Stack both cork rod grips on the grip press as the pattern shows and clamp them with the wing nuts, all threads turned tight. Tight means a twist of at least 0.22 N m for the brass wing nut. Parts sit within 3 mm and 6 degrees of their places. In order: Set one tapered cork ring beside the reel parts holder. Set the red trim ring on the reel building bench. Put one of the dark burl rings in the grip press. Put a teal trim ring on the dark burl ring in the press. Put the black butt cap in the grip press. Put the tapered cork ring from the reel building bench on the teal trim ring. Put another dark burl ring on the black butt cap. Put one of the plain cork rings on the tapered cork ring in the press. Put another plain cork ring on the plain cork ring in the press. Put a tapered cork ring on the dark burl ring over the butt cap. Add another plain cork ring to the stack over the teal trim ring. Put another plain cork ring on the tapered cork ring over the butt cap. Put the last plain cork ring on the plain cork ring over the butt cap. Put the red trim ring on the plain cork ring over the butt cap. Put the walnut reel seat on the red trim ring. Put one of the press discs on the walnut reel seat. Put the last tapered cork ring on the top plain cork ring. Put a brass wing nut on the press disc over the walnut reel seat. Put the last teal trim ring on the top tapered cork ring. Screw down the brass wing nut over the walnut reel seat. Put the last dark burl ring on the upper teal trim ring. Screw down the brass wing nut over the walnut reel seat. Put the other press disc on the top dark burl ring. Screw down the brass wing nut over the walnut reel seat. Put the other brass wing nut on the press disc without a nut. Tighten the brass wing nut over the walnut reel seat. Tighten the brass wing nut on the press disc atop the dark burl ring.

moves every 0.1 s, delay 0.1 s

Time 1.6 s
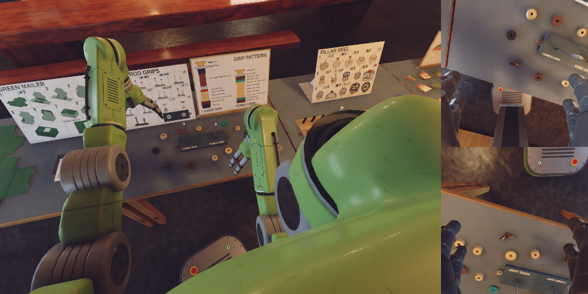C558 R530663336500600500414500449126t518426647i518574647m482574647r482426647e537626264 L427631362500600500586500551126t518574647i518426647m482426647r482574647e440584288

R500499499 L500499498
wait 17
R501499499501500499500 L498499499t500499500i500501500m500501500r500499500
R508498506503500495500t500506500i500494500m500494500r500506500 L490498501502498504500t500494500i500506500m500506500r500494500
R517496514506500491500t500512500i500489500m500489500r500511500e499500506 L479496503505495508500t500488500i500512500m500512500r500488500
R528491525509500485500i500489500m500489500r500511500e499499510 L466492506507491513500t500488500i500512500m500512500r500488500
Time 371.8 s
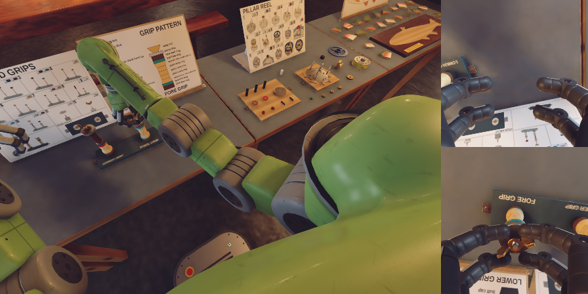C558 R423631362500600500417500444008t518488630i518512631m482512630r482488630e482584313 L348615317500600500404500474046t519531631i518469630m482469630r482531631e402572265

R502500499500561501500
R502499499500561501500e500492500
R502498499499561500500e498495501
R502499499500561500500e498499502
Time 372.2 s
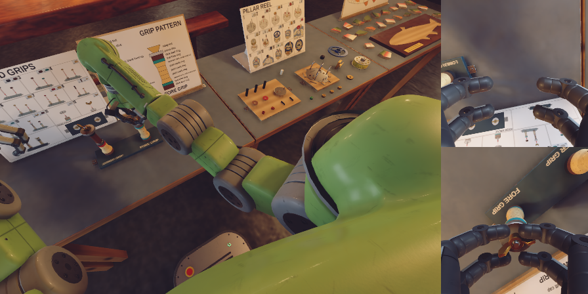C558 R423631362500600501403499526008t518488630i518512631m482512630r482488631e483580312 L348615317500600500404500474046t519531631i518469630m482469630r482531631e402572265

R501499499500561501500i500500499e499501502
R502499499500561501500e499501502
R502497500500556501500e499499502
R502488500500530500500r500501500
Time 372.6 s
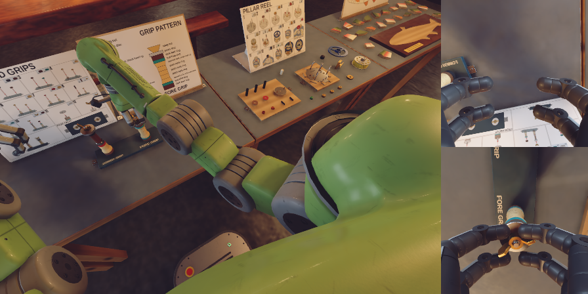C558 R423631362500600500456500590008t518488630i518512630m482512630r482487631e483580312 L348615317500600500404500474046t519531631i518469630m482469630r482531631e402572265

R502481499500498500500
R502483499500469500500
R502493499500452500500
R502498499500444500500
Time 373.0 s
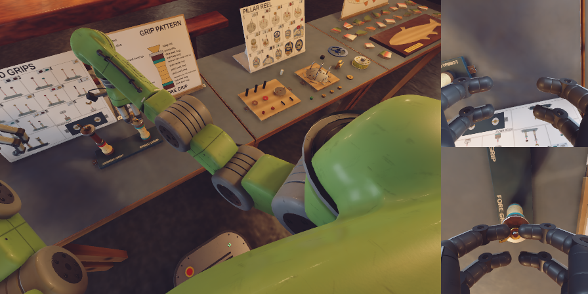C558 R423625362500600500447500585008t518488630i518512630m482512630r482488631e482577313 L348615317500600500404500474046t519531631i518469630m482469630r482531631e402572265

R502500499500442500500
R502500499500442500500
R502500499500442500500
R502499499500442500500
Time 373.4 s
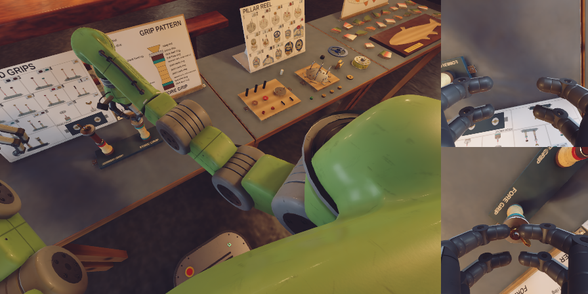C558 R423626362499600500402499519008t518488630i518512630m482512630r482488631e482581313 L348615317500600500404500474046t519531631i518469630m482469630r482531631e402572265

R501499499500442500500
R501499500501442500500
R502499499501443500500
R502499499500443500500e498502502
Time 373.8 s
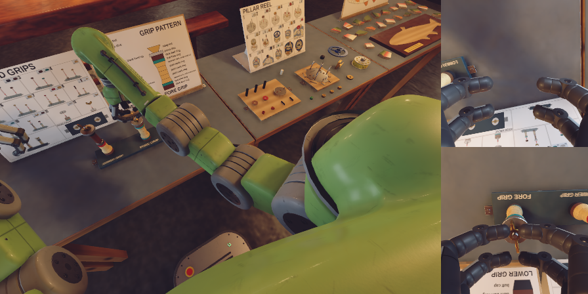C558 R423625362499600501419500441008t518488630i518512630m482512630r482488631e481584314 L348615317500600500404500474046t519531631i518469630m482469630r482531631e402572265

R502500499500442499500e499499503
R502499499501442500500e498498501
R502499499501442500500
R502498499500442500500
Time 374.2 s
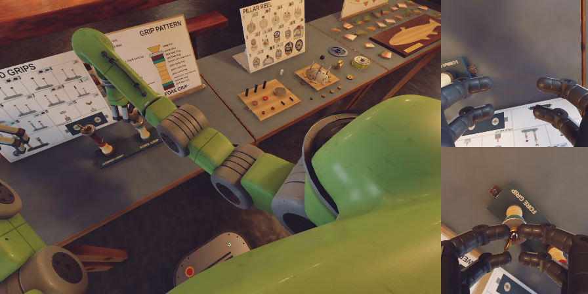C558 R423626362499600500487500401008t518488630i518512630m482512630r482488631e481586314 L348615317500600500404500474046t519531631i518469630m482469630r482531631e402572265

R502501499500445500500
R502510499500463500500
R502518499500487500500
R502515499500519500500
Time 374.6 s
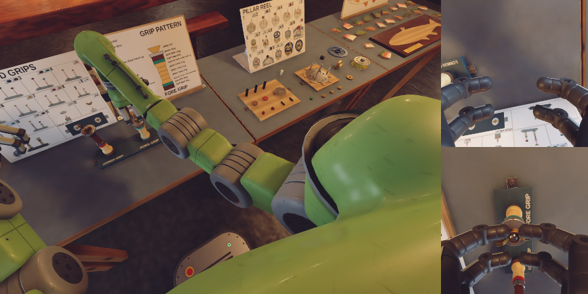C558 R423629362500600500549500413008t518488630i518512630m482512630r482488631e480589314 L348615317500600500404500474046t519531631i518469630m482469630r482531631e402573265

R502505499501545500500
R502499499501558501500
R502499499500561501500
R503499500499561501500r500499499
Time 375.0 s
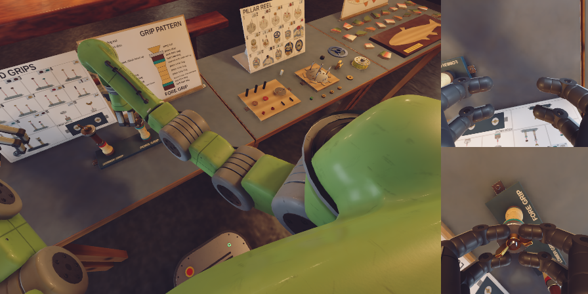C558 R423632362500600501490501401008t518488630i518512630m482512630r482489631e481589313 L348615317500600500404500474046t519531631i518469630m482469630r482531631e402572265

R503499500499561500500
R503499499500561500500
R502499499500561500500
R502499499500561501500
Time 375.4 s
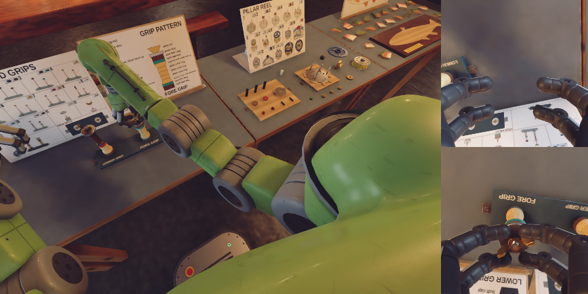C558 R423632362500600500417500444008t518488630i518512630m482512630r482488630e482585313 L348615317500600500404500474046t519531631i518469630m482469630r482531631e402572265

R502498499500561501500r500499501
R502499499500561501500e500494501
R502499499500561500500e498498502
R502499499499561500500r500499501e499501502
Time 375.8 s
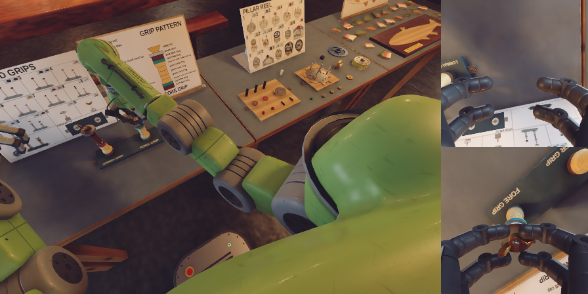C558 R423631362500600501403499526008t518488630i518512630m482512630r482488630e483580312 L348615317500600500404500474046t519531631i518469630m482469630r482531631e402572265

R501499499499561501500i500500501e499499502
R502499500500561501500r500499501e500500502
R502499500500557500500i500499501e500502501
R502499499500538500500
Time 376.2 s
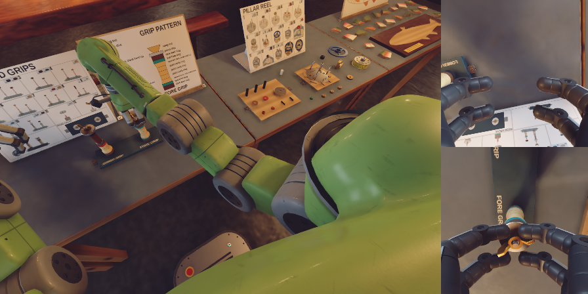C558 R423631362500600500456500590008t518488630i518512631m482512630r482487631e483580312 L348615317500600500404500474046t519531631i518469630m482469630r482531631e402572265

R502499499r500500499
Rr500501499
hold
R503499499500504500500
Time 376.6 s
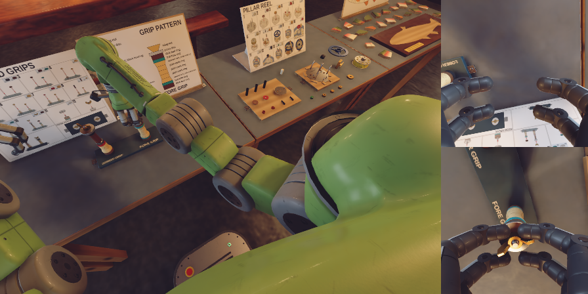C558 R423630362500600500478500598007t518488630i518512631m482512630r482488631e483579312 L348614317500600500404500474046t519531631i518469630m482469630r482531631e402571265

R502499499500522500500i500500499
R502499500500539501500
R502499499500532501500
hold
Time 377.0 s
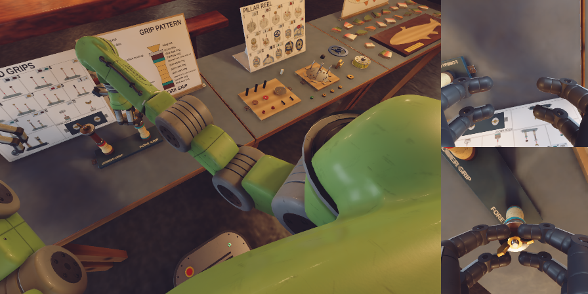C558 R423630362500600500513500599007t518488630i518511630m482512630r482488630e483577312 L348614317500600500404500474046t519531631i518469630m482469630r482531631e402571265

R502499499i500501500
R502499499500500500500
hold
R502499499500504500500
R502499499500522500500
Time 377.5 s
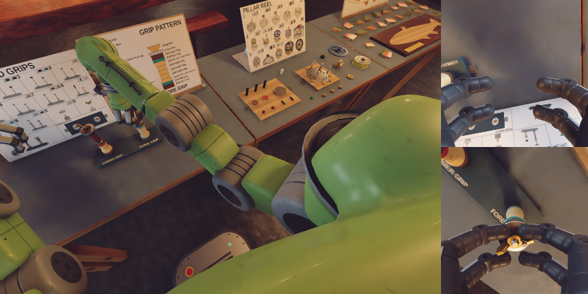C558 R423630362500600500518500598008t518488630i518512631m482512630r482488630e483576312 L348614317500600500404500474046t519531631i518469630m482469630r482531631e402571265

R502499500500539501500
R502499500500532501500
hold
hold
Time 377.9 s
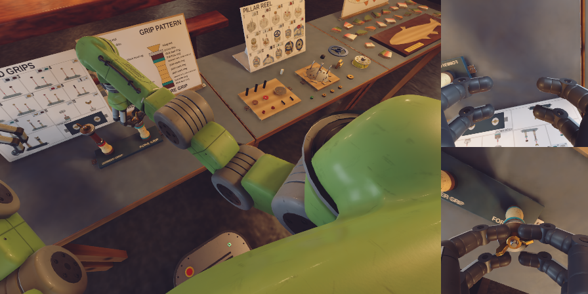C558 R423630362499600500553500585007t518488630i518512630m482512630r482488630e483573312 L348614317500600500404500474046t519531631i518469630m482469630r482531631e402571265

R503499499500500500500
hold
hold
R503499499500522500500i500501501
R503499499500541500500
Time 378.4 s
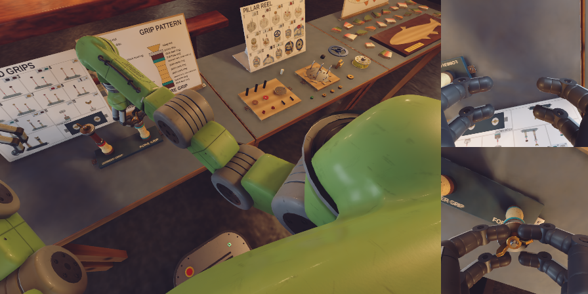C558 R423630362500600500557500582007t518488630i518512630m482512630r482488630e483573312 L348614317500600500404500474046t519531631i518469630m482469630r482531631e403571265

R503499499500534500500i500502501
Rr500499501e498520501
Ri500503501
Ri500504501e499516501
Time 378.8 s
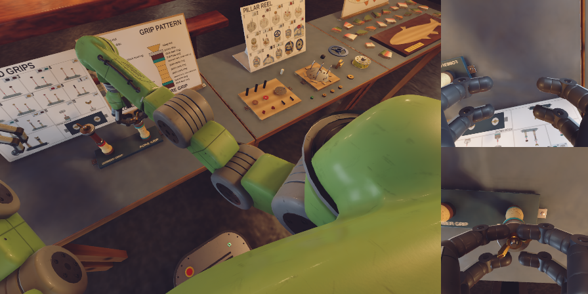C558 R423630362500600500581500558006t518488631i518510630m482512630r482489630e483573312 L348614317500600500404500474046t519531631i518469630m482469630r482531631e403571265

R503499498500504500500r500499500
Rr500498500
Ri500504502
R503499499501502501500t500497500i500507502m500503500r500495501
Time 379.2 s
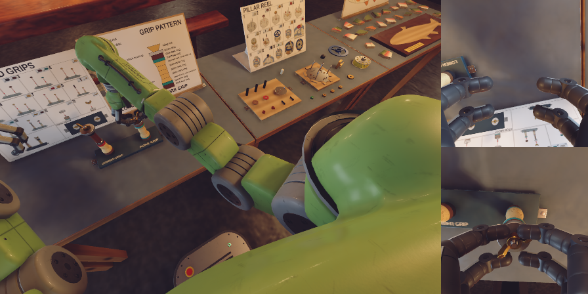C558 R423630361500600500582500558006t518488631i518511630m482512630r482489630e483575312 L348614317500600500404500474046t519531631i518469630m482469630r482531631e403571265

R503498499501496501500t500492500i500514502m500508500r500488501
R503495499500489500500t500486501i500522501m500513500r500481500
R503487499500486500500t500484500i500530499m500517500r500473499
R503480499500487500500t500488500i500528499r500475499
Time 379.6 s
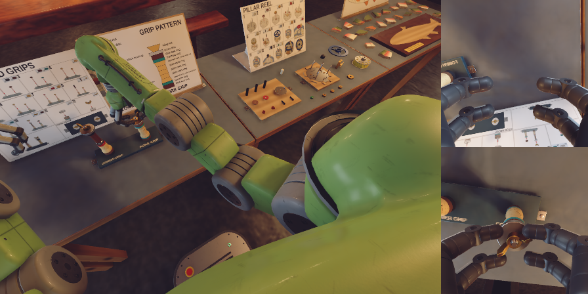C558 R423629362500600500574500567028t518478631i518522631m482521630r482478630e483575312 L348614317500600500404500474046t519531631i518469630m482469630r482531631e403571265

R504479499500492500500i500510499m500508500r500489500
R506483501i500496500r500502501
R514486507i500491501r500507501
R525488514r500507501
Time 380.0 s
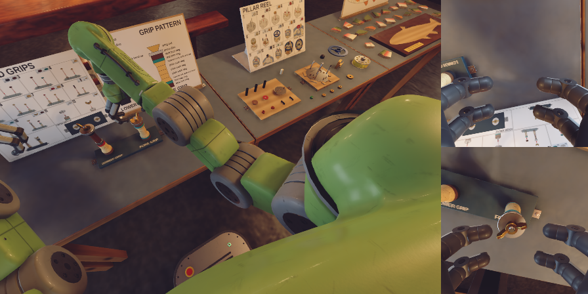C558 R424622362500600500567500574052t518469631i518537630m482531631r482464630e483571313 L348614317500600500404500474046t519531631i518469630m482469630r482531631e402571265

R537495521i500496500r500504500
R545504525i500498500
R549510527500500500500
R548512527
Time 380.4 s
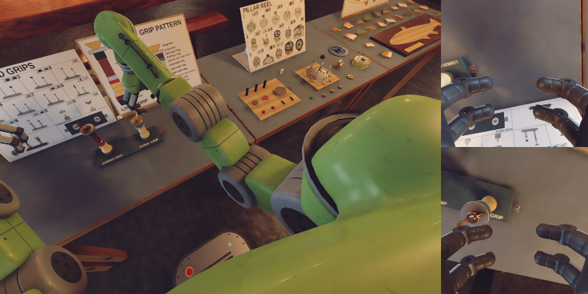C558 R439621371500600500567500574046t518469631i518531630m482531631r482469631e491572315 L348614317500600500404500474046t519531631i518469630m482469630r482531631e402571265

R542510523
R534507519
R524503513
R516501508
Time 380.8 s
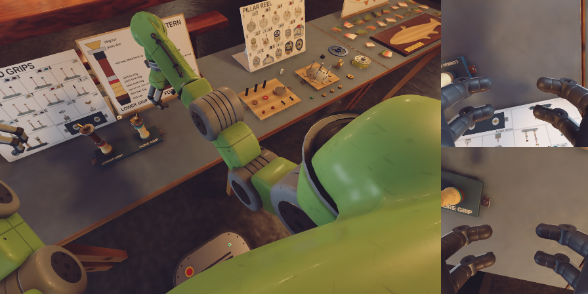C558 R455625381499600500568500574046t518469631i518531630m482531631r482469631e499576318 L348614317500600500404500474046t519531631i518469630m482469630r482531631e402571265

R509500503
hold
hold
hold
hold
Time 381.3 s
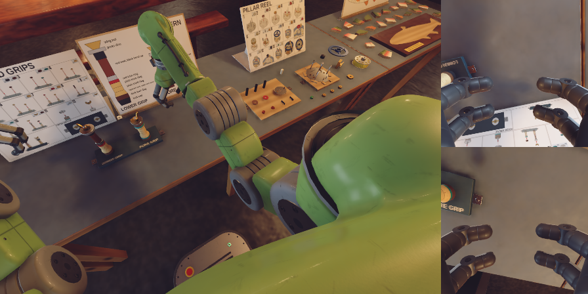C558 R457625382500600500568500574046t518469631i518531630m482531631r482469631e501576319 L348614317500600500404500474046t519531631i518469630m482469630r482531631e402571265

hold
R500500499
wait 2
R501499499
hold
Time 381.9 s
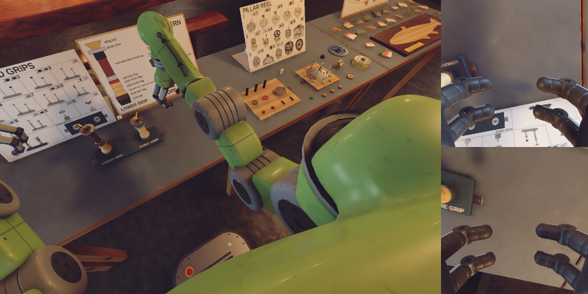C558 R457626382500600500568500574046t518469631i518531630m482531631r482469631e501576319 L348614317500600500404500474046t519531631i518469630m482469630r482531631e402571265

hold
hold
hold
hold
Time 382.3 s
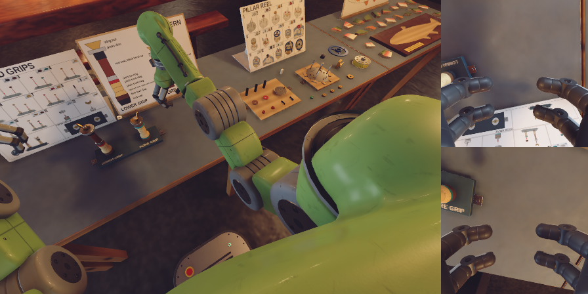C558 R457625382500600500568500574046t518469631i518531630m482531631r482469631e501576319 L348614317500600500404500474046t519531631i518469630m482469630r482531631e402571265

hold
hold
hold
hold
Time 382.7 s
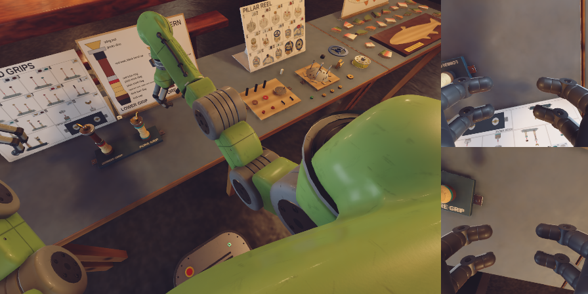C558 R457625382500600500568500574046t518469631i518531630m482531631r482469631e501576319 L348614317500600500404500474046t519531631i518469630m482469630r482531631e402571265

done
